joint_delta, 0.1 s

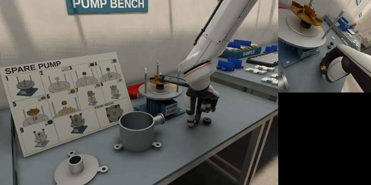R joints -32 31 124 -63 60 132, 469 101 22, 0 -1 -100, 21 -98 1, 16, tips 22 47 177, 34 84 179, 9 85 178, -15 61 80, -31 60 72. Torso joints 542. Base. Camera 215 708 426, 61 -68 -41, -75 -66 -1

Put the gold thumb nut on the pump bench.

R500499501500499500501t500499500i500501500m500501500r500500500l501499500 B500500500
